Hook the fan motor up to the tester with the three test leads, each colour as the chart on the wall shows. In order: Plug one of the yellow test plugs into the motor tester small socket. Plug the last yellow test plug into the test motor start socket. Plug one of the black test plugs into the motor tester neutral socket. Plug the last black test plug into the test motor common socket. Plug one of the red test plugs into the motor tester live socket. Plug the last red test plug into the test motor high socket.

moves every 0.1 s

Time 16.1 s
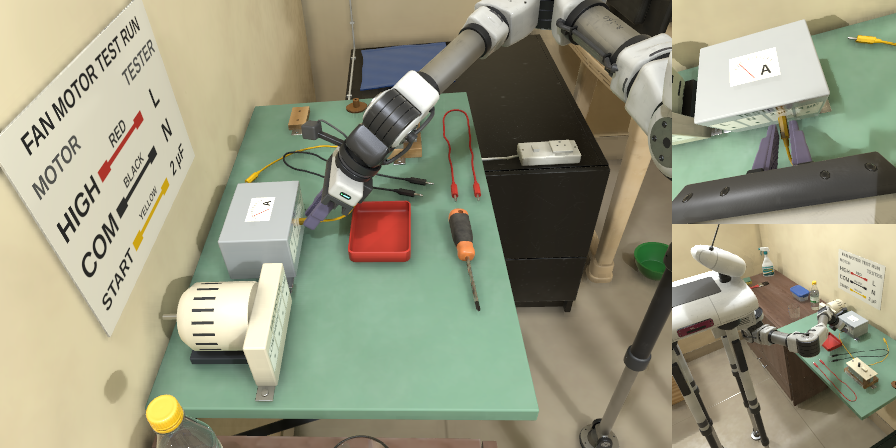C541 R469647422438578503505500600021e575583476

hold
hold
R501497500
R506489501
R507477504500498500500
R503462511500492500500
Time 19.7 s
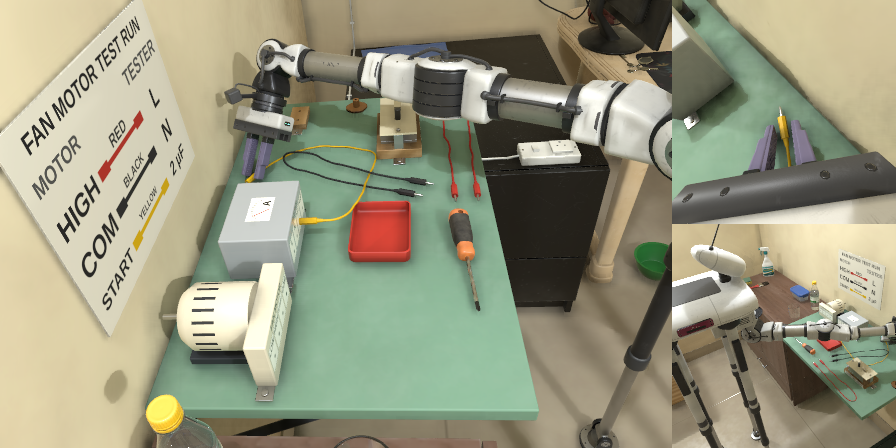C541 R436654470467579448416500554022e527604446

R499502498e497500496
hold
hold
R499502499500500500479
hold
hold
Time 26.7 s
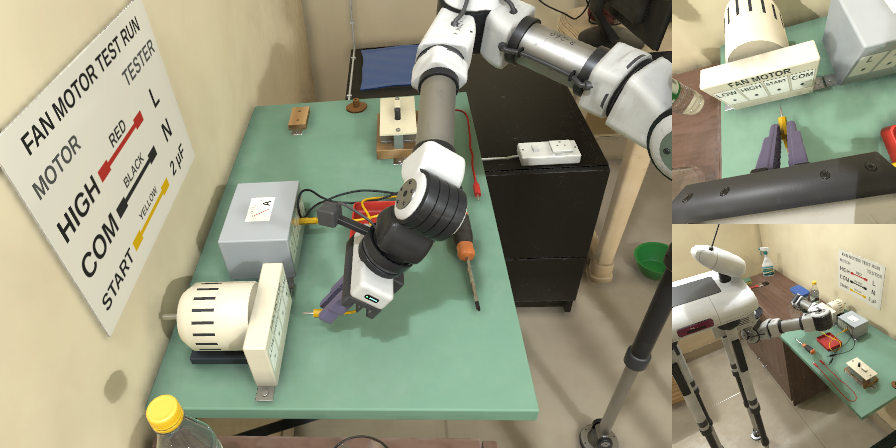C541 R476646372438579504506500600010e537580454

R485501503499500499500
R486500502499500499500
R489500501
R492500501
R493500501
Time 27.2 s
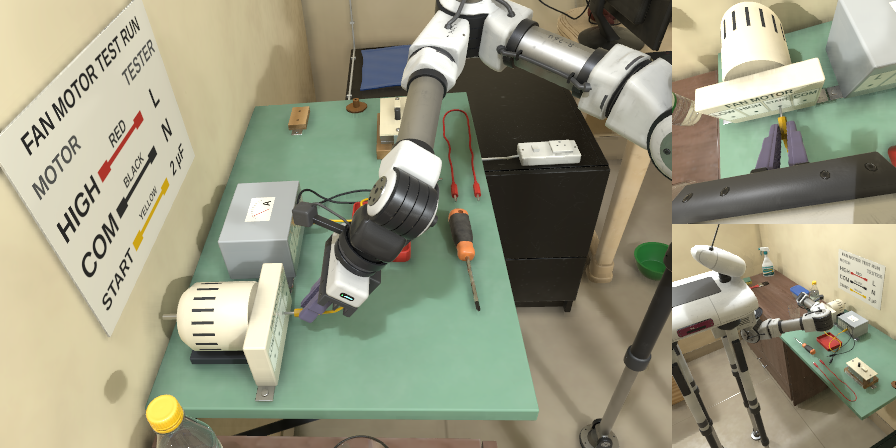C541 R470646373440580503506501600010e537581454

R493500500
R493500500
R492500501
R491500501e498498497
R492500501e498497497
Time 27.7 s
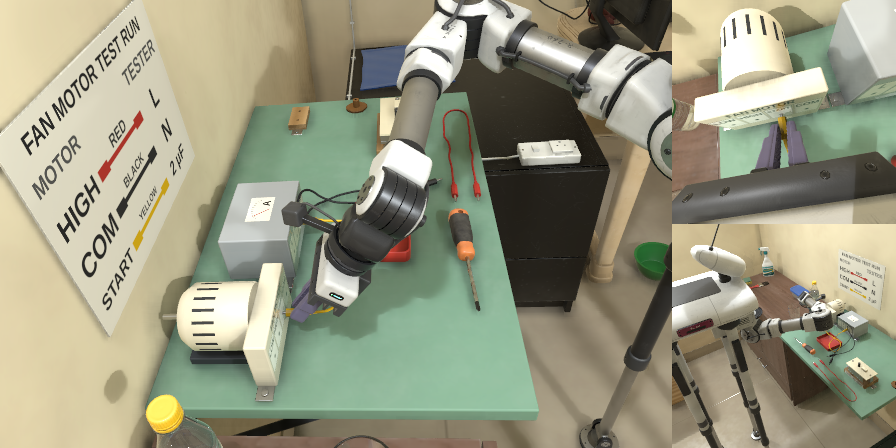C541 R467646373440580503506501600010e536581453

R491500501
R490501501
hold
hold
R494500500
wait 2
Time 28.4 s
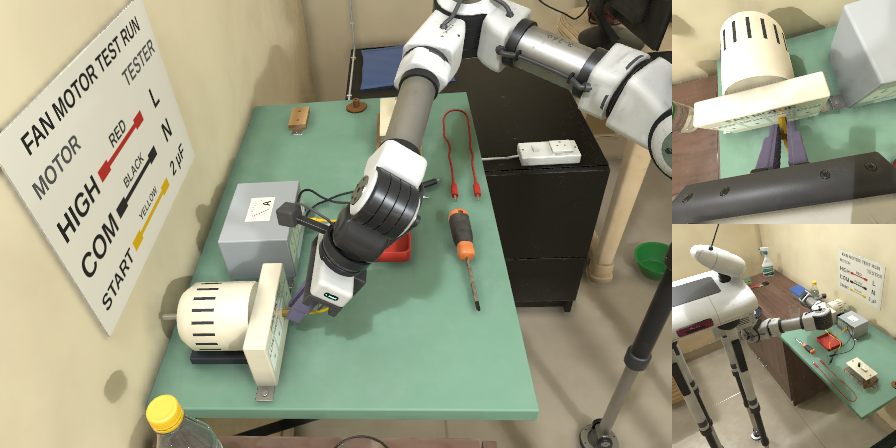C541 R466646373441580504506500600010e535581452

R498500500
R501500500
R502500500
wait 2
R500500500
hold
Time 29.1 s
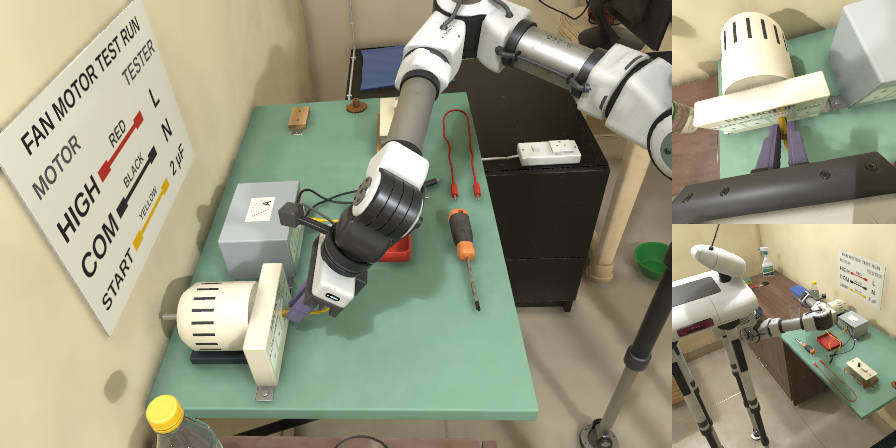C541 R466646373439580503506501600010e536581453

hold
hold
R501500500500500500512
hold
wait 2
R501497500
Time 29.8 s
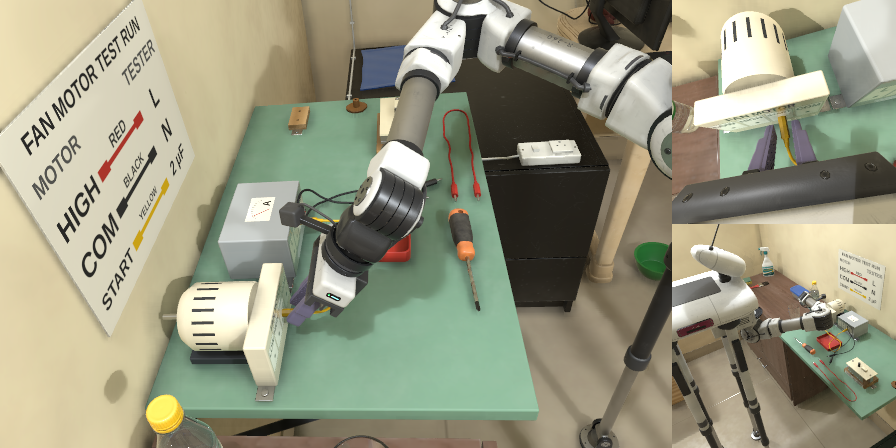C541 R466646373439580503506501600022e536581453

R505490500
R510481502500495499500
R515471509500483499500
R518470518500472499500
R519480525500465498500
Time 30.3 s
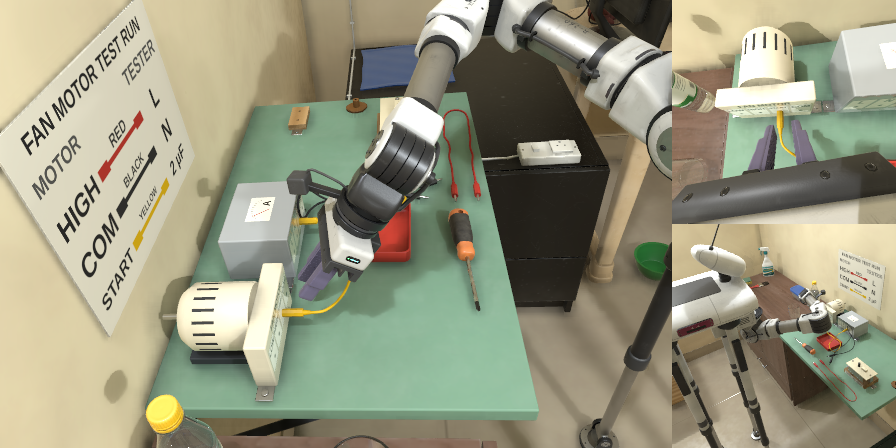C541 R472636377441580490484500599022e548576462

R518491527500463498500
R517497526500463499500
R517499525500464499500
R518500525501464499500
R518500525501463499500
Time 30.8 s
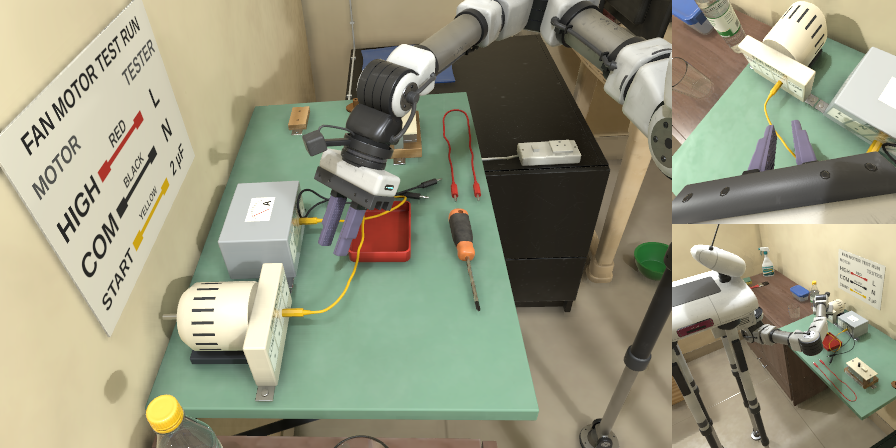C541 R482633391462583459426500568022e572585476

R518500524501462499500
R519501524501461499500
R519501525501461499500
R519501526502462500500
R518501527502462500500
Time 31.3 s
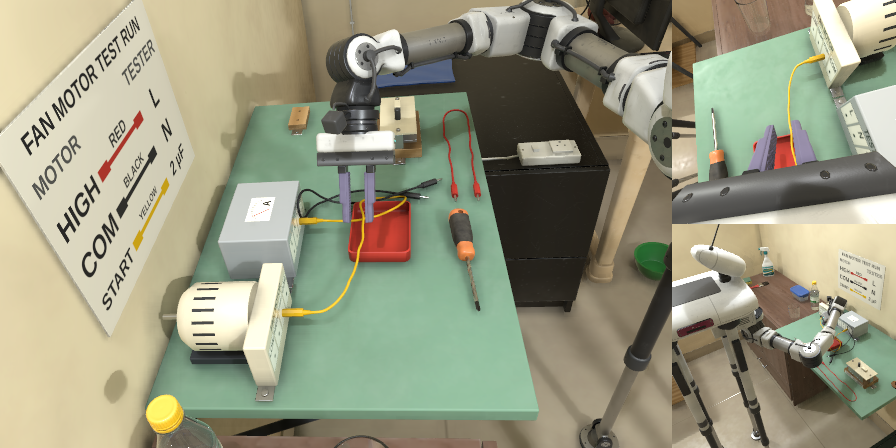C541 R491633404497584446400499505022e573598477

R518502527502462500500
R518502528502462500500
R518501529503462500500
R517501530503462501500e491471496
R517501531502462501500e494452495
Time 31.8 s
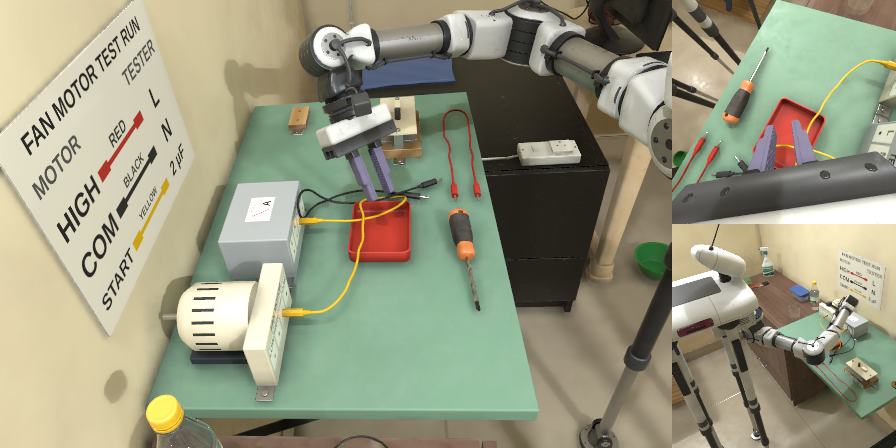C541 R501634420531586459421499439022e567596475

R517500532502462501500e498452494
R516501533502462502500e498458492
R516501535501462502500e503459492
R516503536501463502500e505470494
R516508537501463502500e510488500
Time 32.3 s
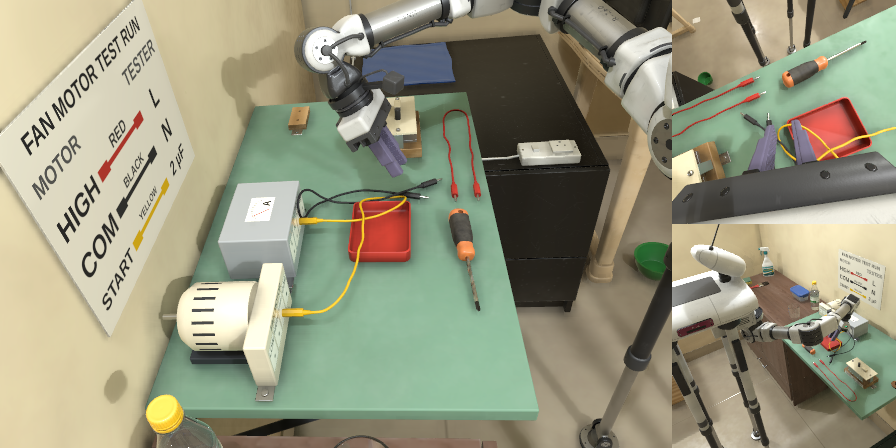C541 R510634438547588489478500402022e568574472

R516514535500464502500e513502505
R514522526500469502500
R512527515500476501500
R509523506500486501500
R506515503
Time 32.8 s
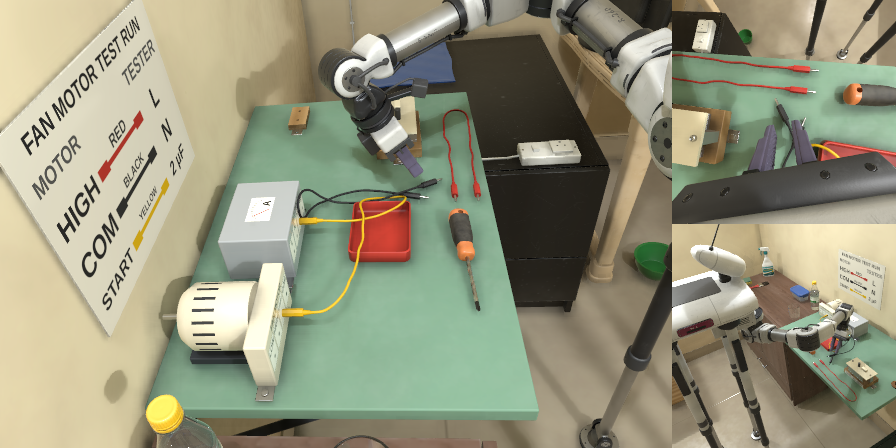C541 R516645450544589512528499404022e574578475

hold
R501502500
hold
hold
R503504500500500500504
R506509500
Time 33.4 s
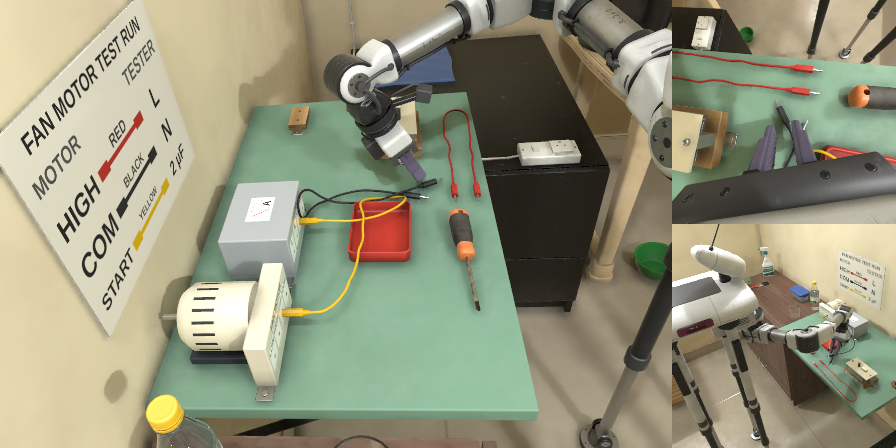C541 R518648450544589513528500404022e575579475

R508513501500500499500
R509514502
R508514502
R507512501
R504508501
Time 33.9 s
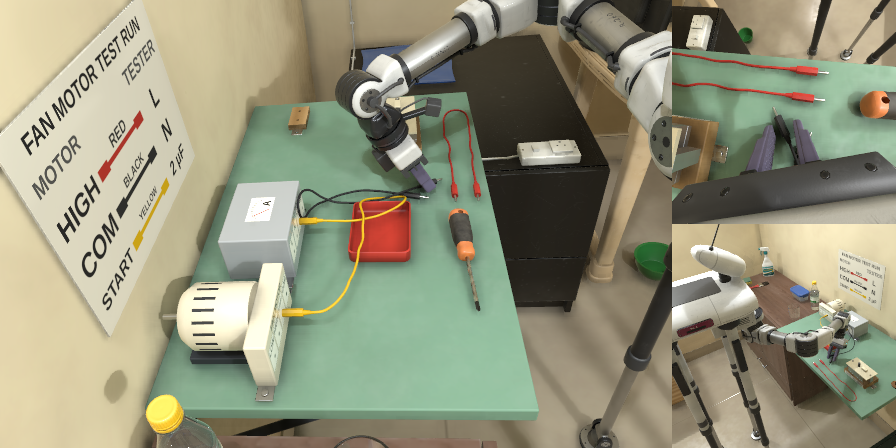C541 R522655451545588513528499404026e577582477

R502504501501500500500
R501502501
hold
hold
R501501500500501500474
hold
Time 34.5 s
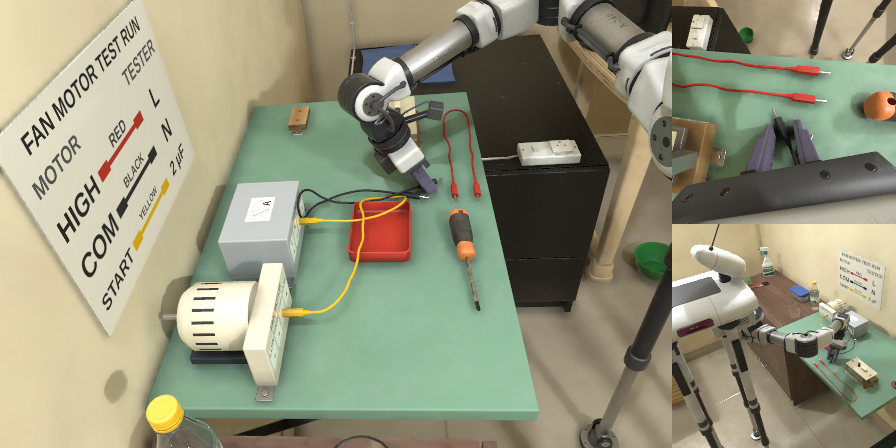C541 R522656451545589513528501404026e578582477

hold
hold
hold
hold
R500499500
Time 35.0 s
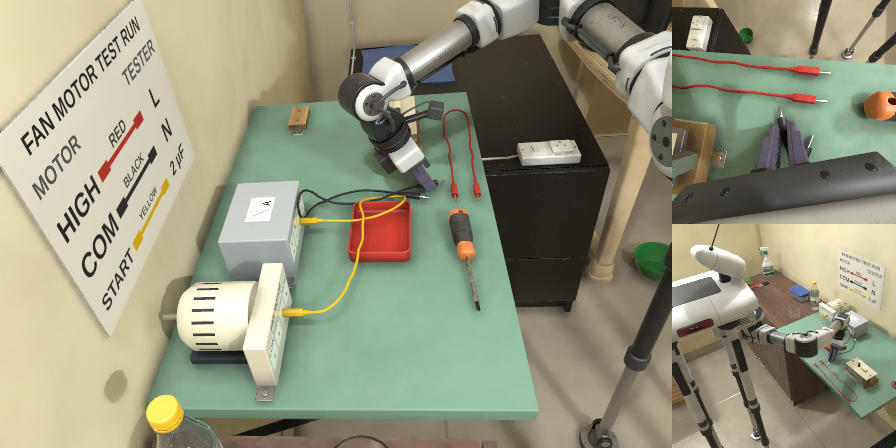C541 R523656451545588513527501404011e578582477

R500495499
R500488500
R500482500
R500480500
R500481500
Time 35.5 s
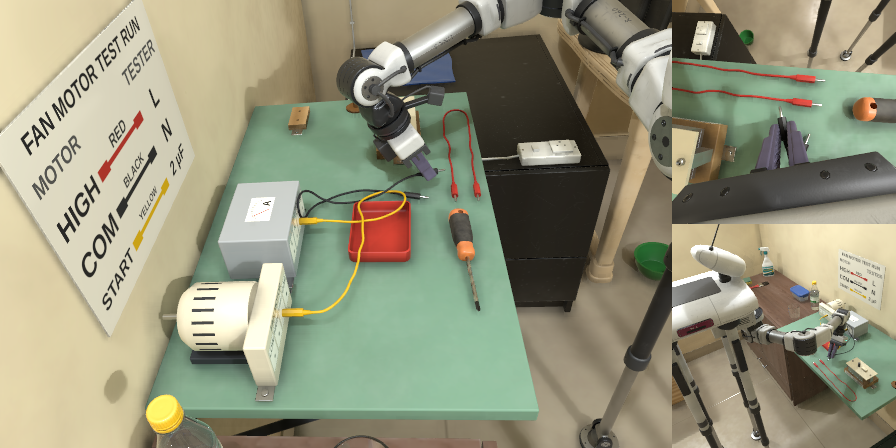C541 R523648451545588513527501404011e579579476

R500486500
R500494500
hold
hold
hold
R499491498500504500500
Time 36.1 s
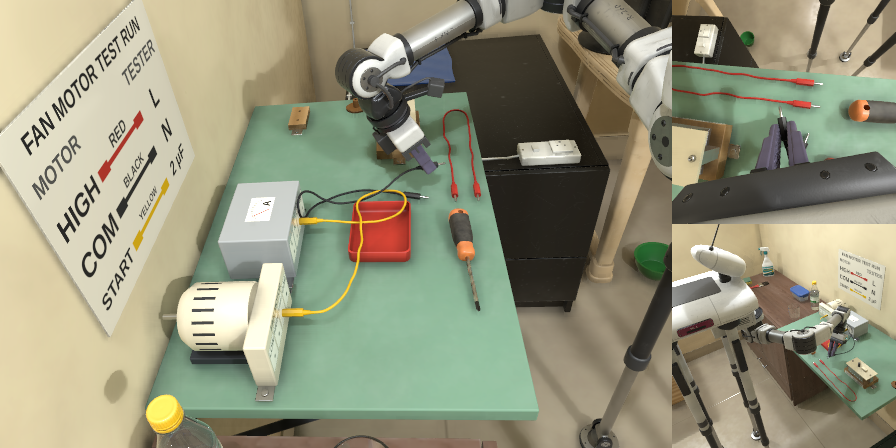C541 R523645451545588513527500404011e579577476

R498481495500509500500
R496464491500519499500
R494452487499529499500e501476493
R493448486499533499500e503472491
R493450487500534499500
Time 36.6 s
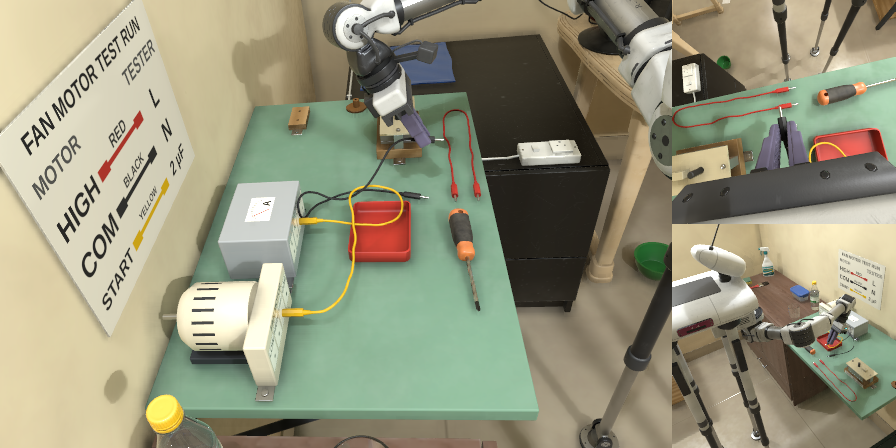C541 R520626446547588494488500401011e580567473

R493454487500535498500
R492457488499535498500e509486496
R492459488499534499500e511495500
R492460489499534499500e512500502
R491462488499534499500e512502503
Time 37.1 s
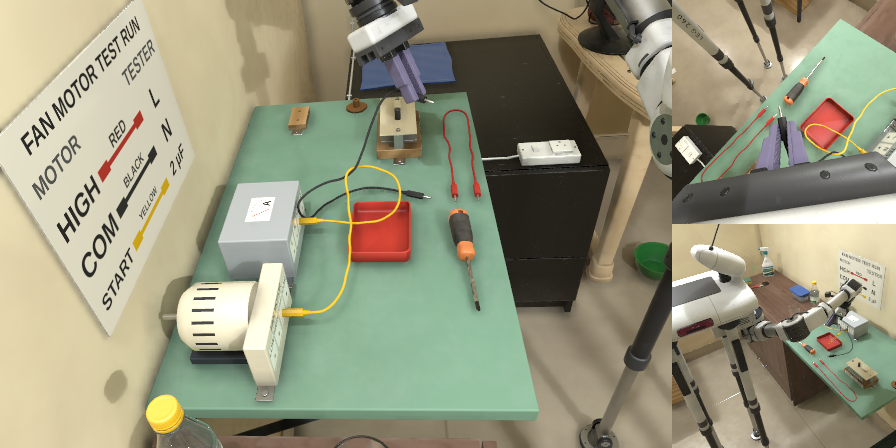C541 R516602439535587466431500428011e585560471

R489464486499534499500e511501502
R486468482499534499500e509502502
R483473478499535499500e507503502
R479484474499535500500e506503502
R476497472499535500500e504510505
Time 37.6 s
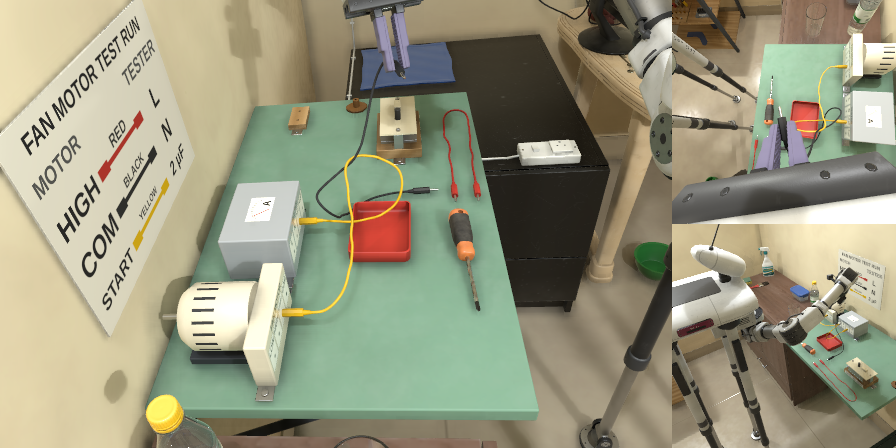C541 R508587428508587451401500484011e589561472

R477511474499535500500e505518508
R479522477499535500500e511512506
R483531483499535500500e517508505
R486535487499534501500e519506504
R488539492500534501500e518507503
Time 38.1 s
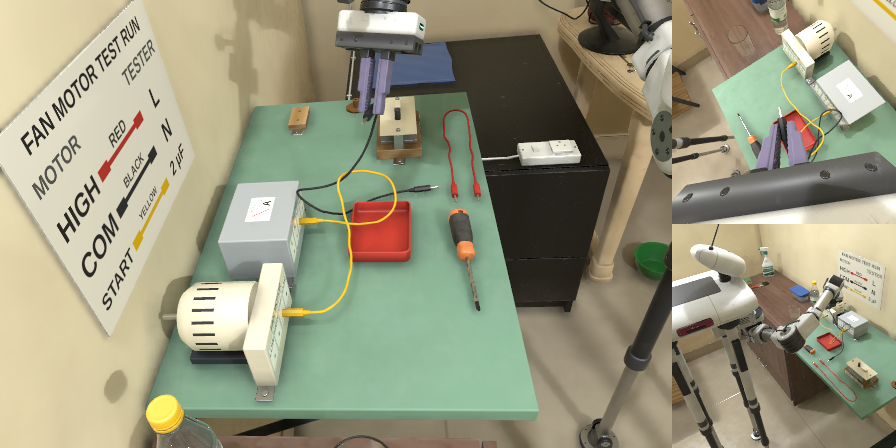C541 R497599417476586454411500546011e595567475

R489541494500535501500e515504501
R490542494500535501500e509502501
R491543495500535500500e502498500
R491546496501535500500e490501500
R491549495501535500500e477512503
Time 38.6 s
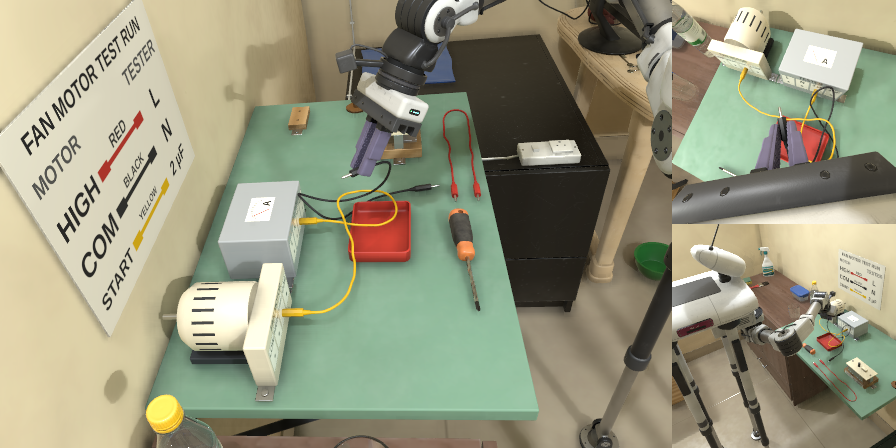C541 R492621414453585477457500590011e597568475

R489552495501535501500e465516503
R487554495501533501500e454513499
R482546497501524501500
R479535500501514501500
R481521502501507500500
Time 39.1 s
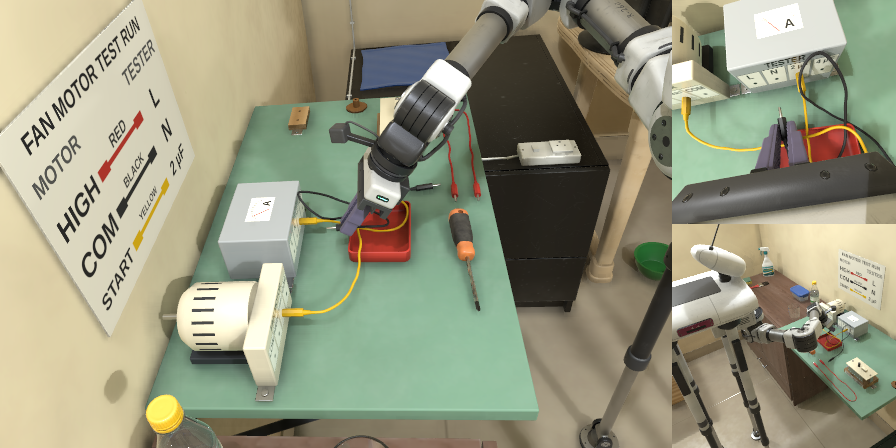C541 R484645412446584502504500600011e576576475

R485509502
R492502501
hold
hold
R494500500
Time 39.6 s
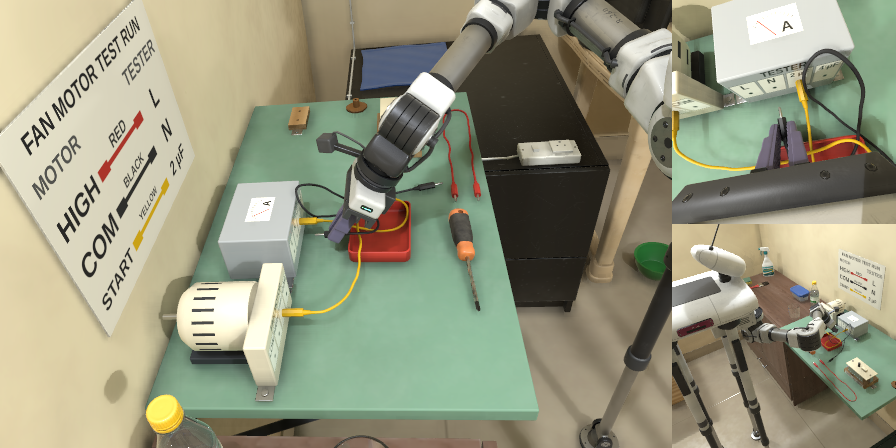C541 R480647413446584504507499600011e572578474

R488500500499500500500
R485500500
R486500500
R489500500
R492500501
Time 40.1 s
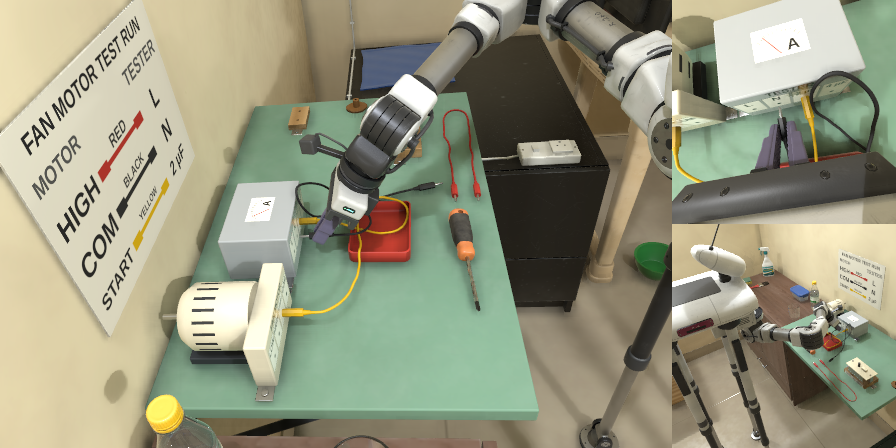C541 R473647413446584503507500600011e567579473

R493500501
R493500501
R492500500
R491501500
R491501500
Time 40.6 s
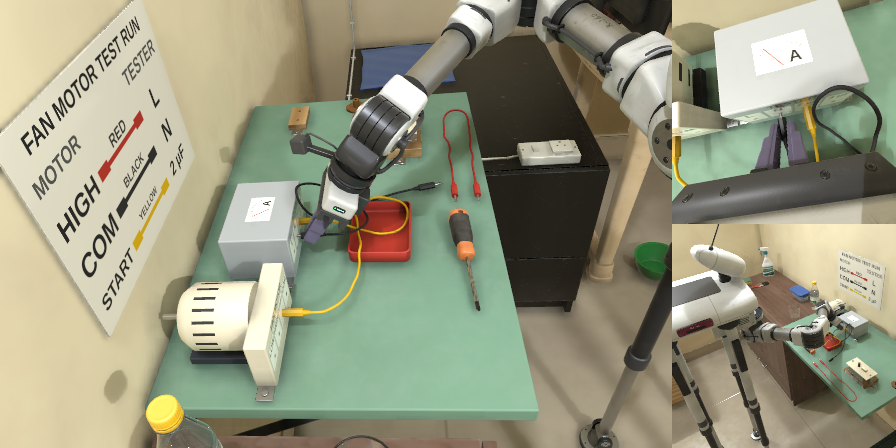C541 R470647413446584504507500600011e565579472

R492501500
R491501501
R490501501
hold
hold
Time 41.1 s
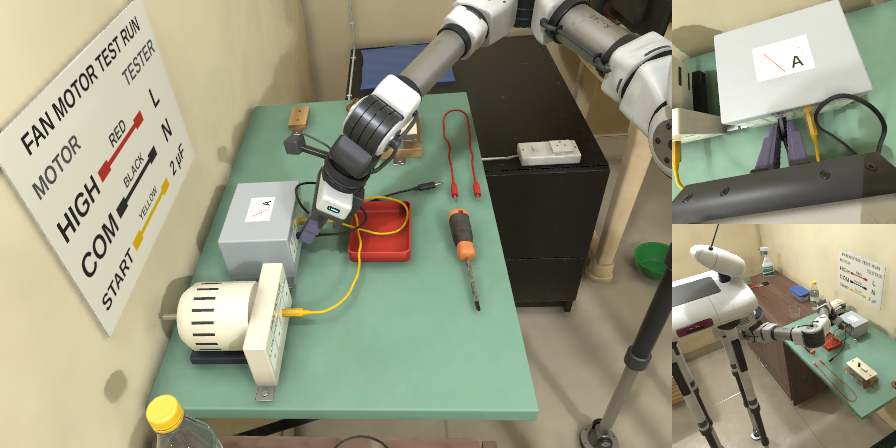C541 R468647413447585503507500600011e564580472

R498501500
R502501500
hold
R502500499
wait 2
R500500500500500500500
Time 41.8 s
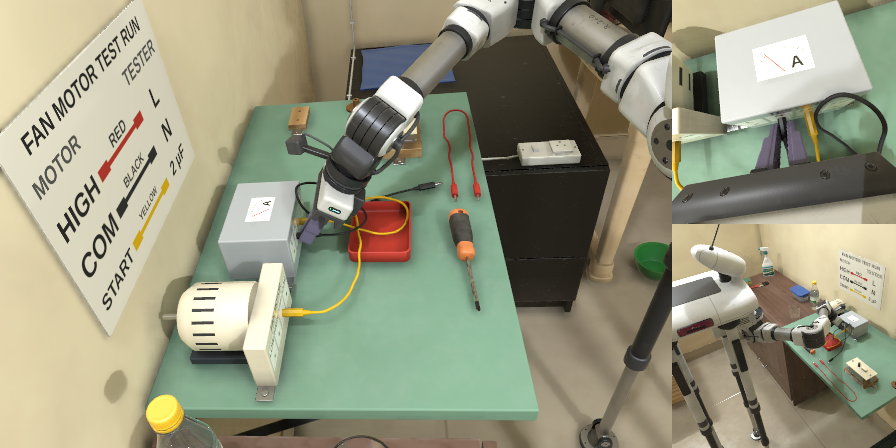C541 R468647413446584504507500600011e564580472

hold
hold
hold
R500500500500500500511
hold
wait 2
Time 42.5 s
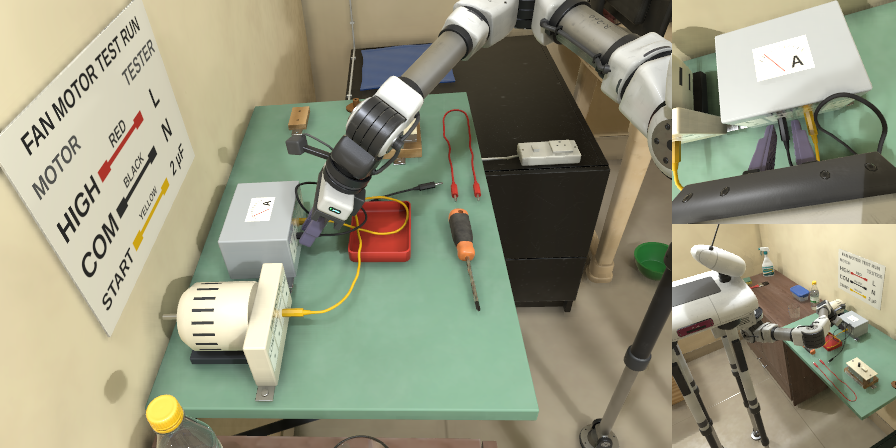C541 R468647413446584504507500600022e564580472

R502497500
R507490500500500499500
R512481500500494499500
R514474501500481499500
R516473504500469498500
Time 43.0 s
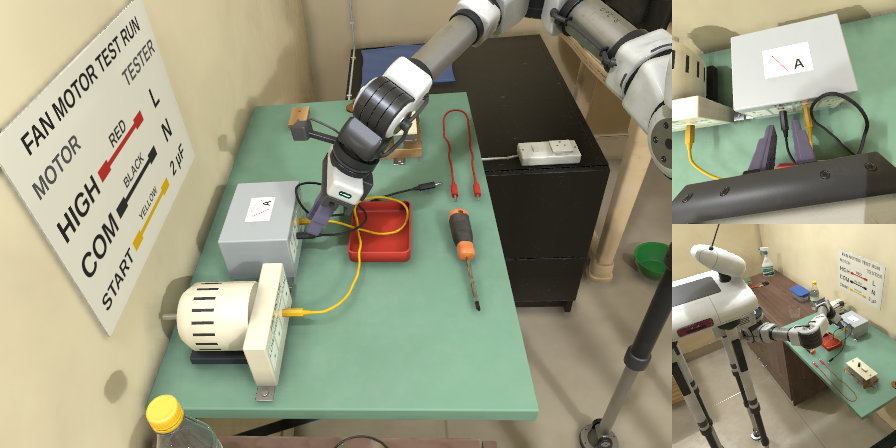C541 R472640413447585497494500600022e571576473

R518481509500463498500
R519489511500460498500
R520495512500460498500
R520498512500460498500
R520499512500460499500
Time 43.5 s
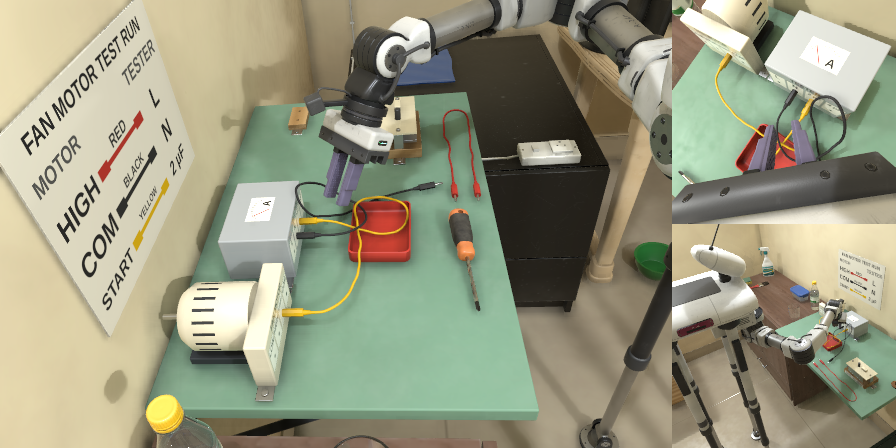C541 R483634419464587466431500572022e585586479

R520500512501459499500
R520500513502459499500
R519501513502460499500
R519501514502460499500
R519501514502460500500
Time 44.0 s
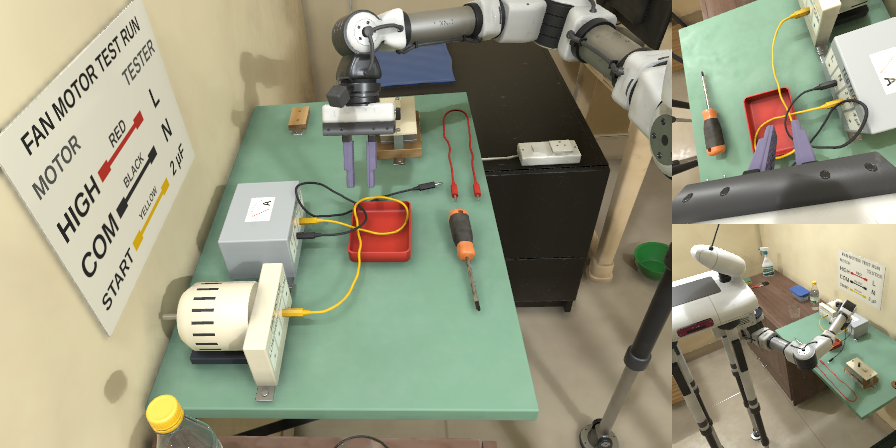C541 R493634426497588453400500506022e581595479

R519501515502460500500
R519501516503460500500
R519501517503460501500e489479496
R518501517503460501500e494460495
R518501518502461501500e496450492
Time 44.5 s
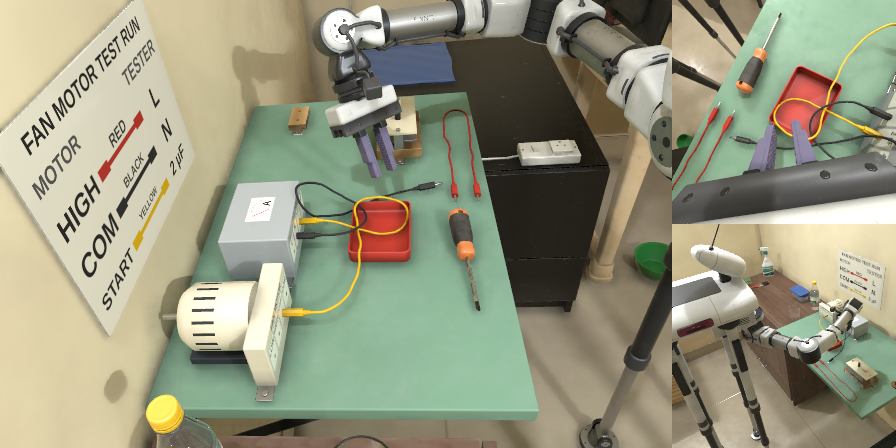C541 R503634435527590467422500437022e575588477

R518502519502461502500e497460492
R518503520501460502500e501469493
R517505520501460502500e503484497
R516510519501461502500e506498501
R514516516500463502500e508507504
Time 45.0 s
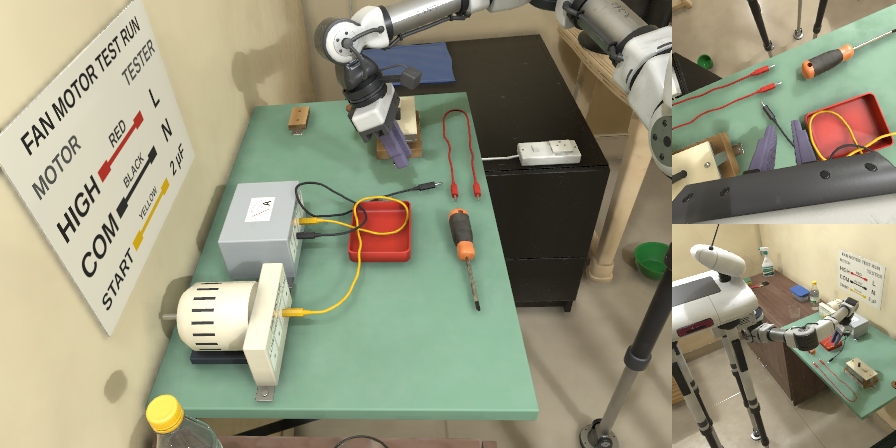C541 R512637445539592494484500401022e576575475

R511521512500468502500e507509504
R508521507500476502500
R507518503500488501500
R505513501
hold
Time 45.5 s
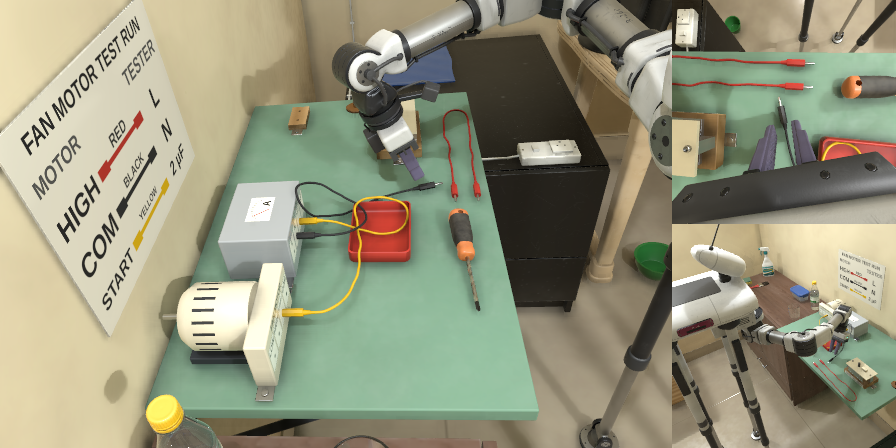C541 R517647449537593507519500402022e579580477

hold
R500500500
hold
R501502500
R503506501
R506511502500500499500
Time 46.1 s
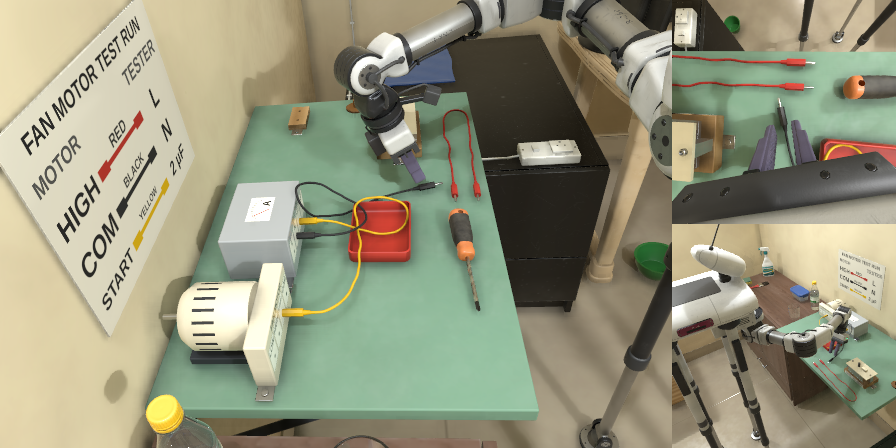C541 R517648449537593507519500402022e580580477

R507515502
R507515502
R506513502
R505511501
R503508500
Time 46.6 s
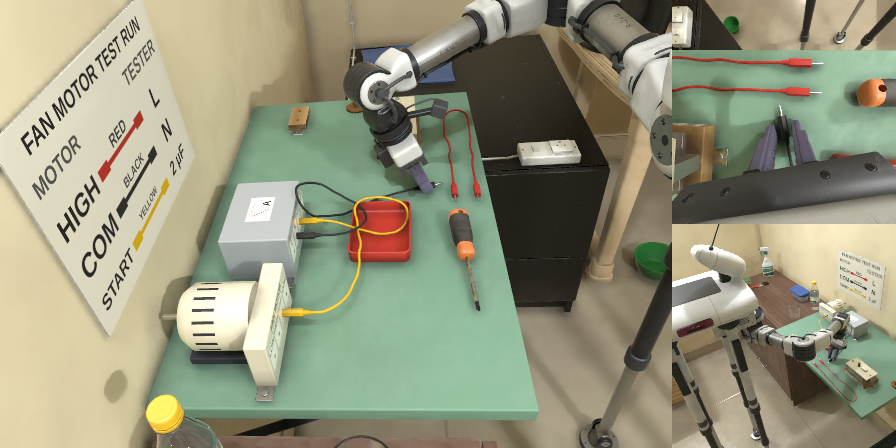C541 R521655450537592507519500402022e582584478

R501504500
hold
R501502500500500499478
hold
hold
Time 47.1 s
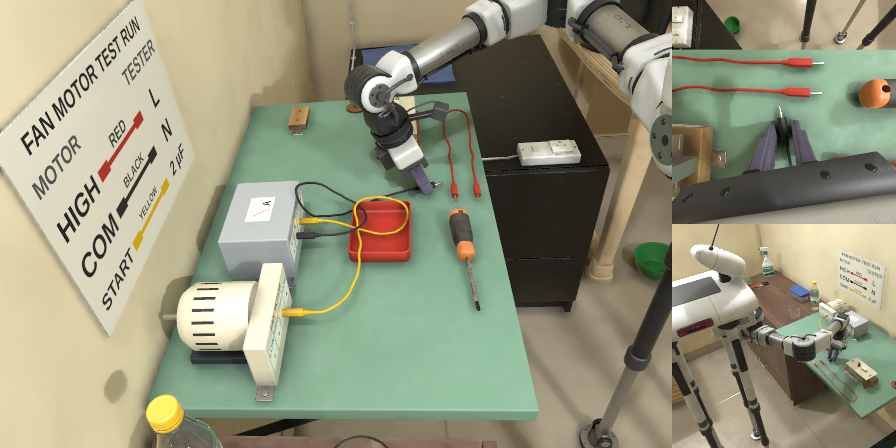C541 R521656450538592508519500402022e582584478

hold
hold
hold
hold
R500499499
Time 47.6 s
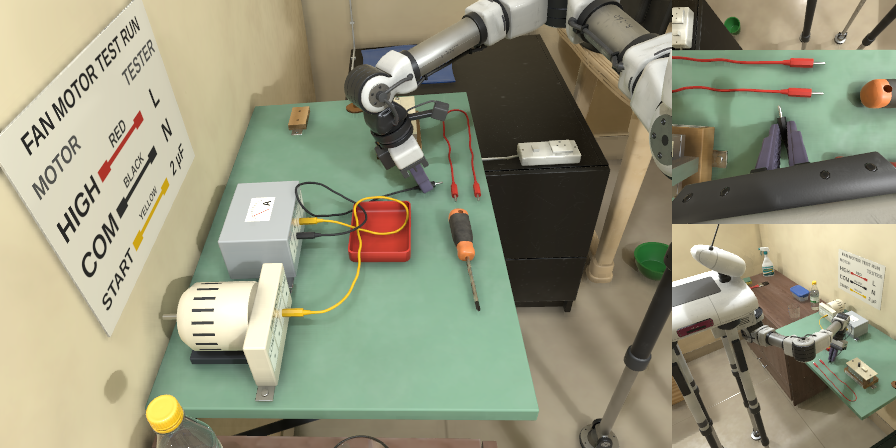C541 R521656451538592508519500402011e582584478

R500495499
R500487499
R500481500
R500480500
R500482500
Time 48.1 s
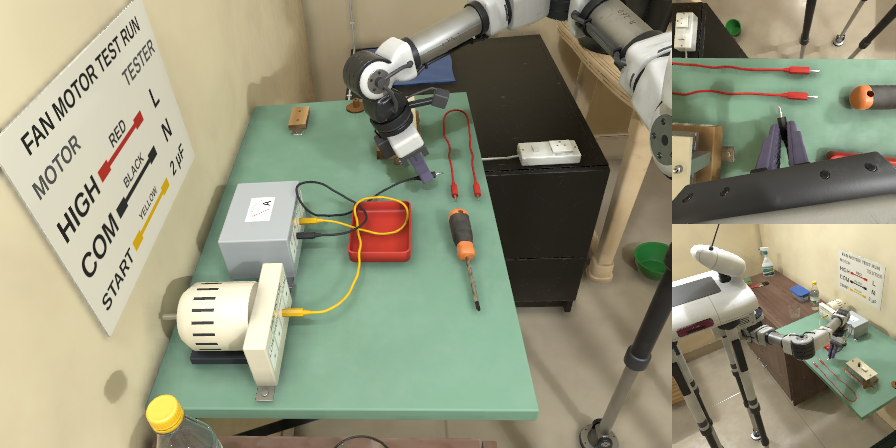C541 R521649450538592507519500402011e583580477

R500488500
hold
hold
hold
R499493497500505500500
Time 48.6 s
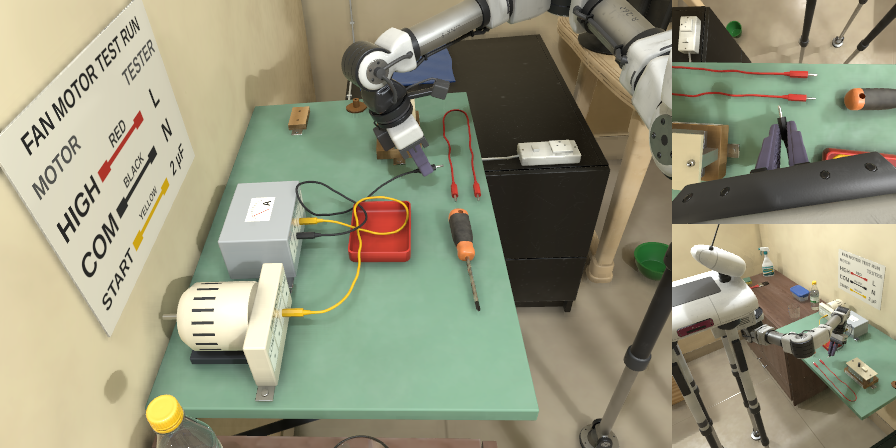C541 R521646450538592507518500402011e583579477

R498484492500512500500
R496473485500522500500
R494465479500530500500
R492465476500535500500e501479494
R492469474500536500500e503479494
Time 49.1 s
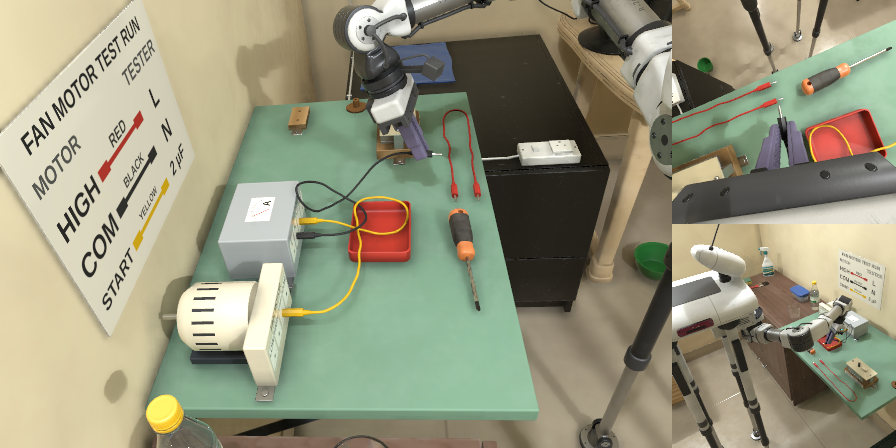C541 R518630440536592489469501405011e583571475

R491475473500536499500e504483495
R490480471499536500500
R489485470499536500500e505499500
R488489469500536500500e504510504
R488494469500536500500e504511505
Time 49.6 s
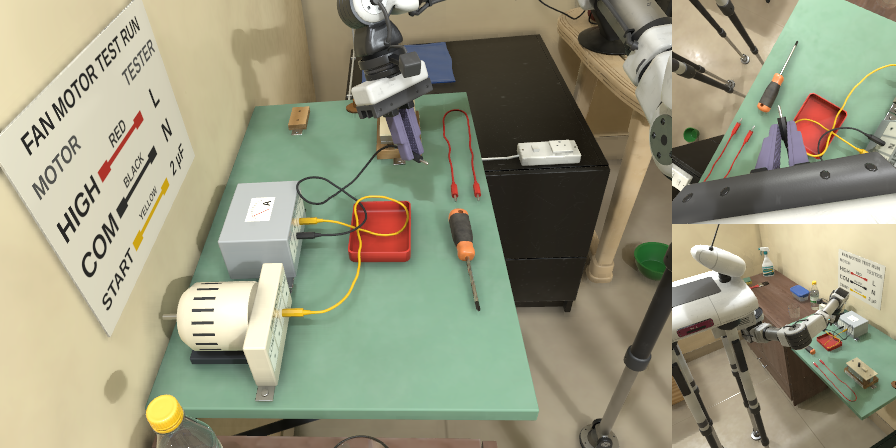C541 R513621424521593469417500445011e585568474

R488497470500536500500e506502502
R487498471500536500500e505503502
R487499471500536500500e504500500
R487500471499536500500e503500500
R487500472500536500500e500502501
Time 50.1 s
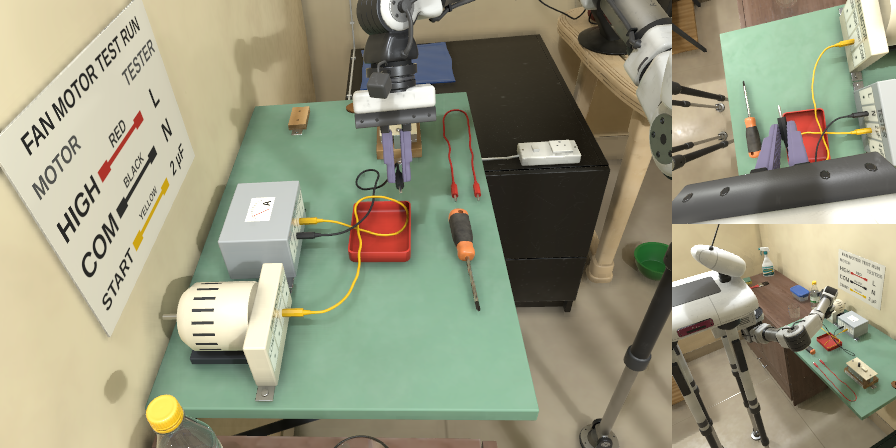C541 R506621408497592462400500508011e587568475

R487500472500536500500e497500500
R487502472500536500500e492499498
R488503473500536500500e487499497
R488505473500536500500e481495494
R487508473500537500500e474496493
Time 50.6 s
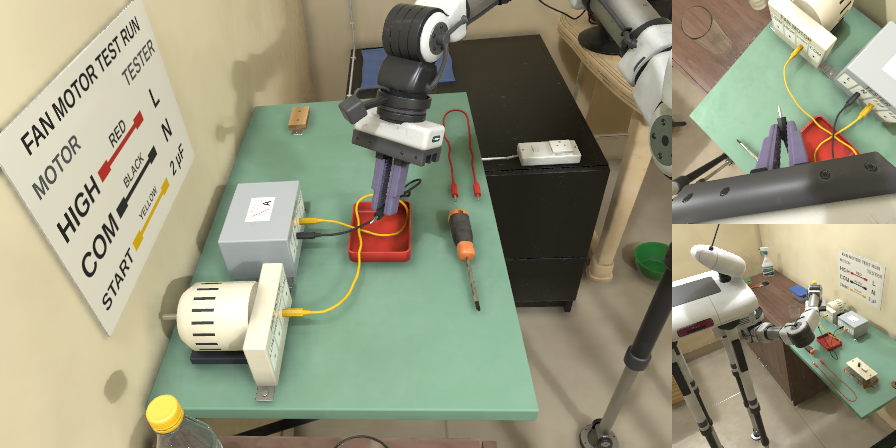C541 R499623393474592472427500568011e581567473

R488513474500537500500e466503492
R489520477500537500500e461504489
R490527480500537500500e457506486
R490533483500536500500e455503481
R489537487500535500500e456500477
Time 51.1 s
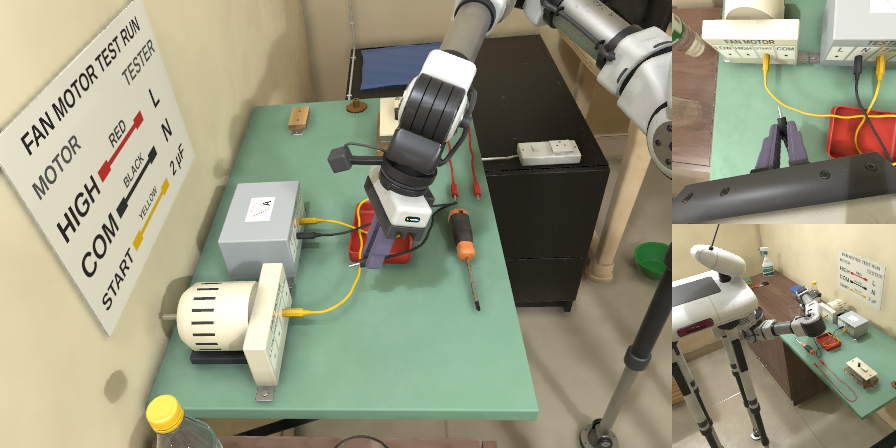C541 R494636382462592494484500599011e560569466

R484536494500527500500
R479531499500518500500
R480519501500509500500
R485507501
R492500501
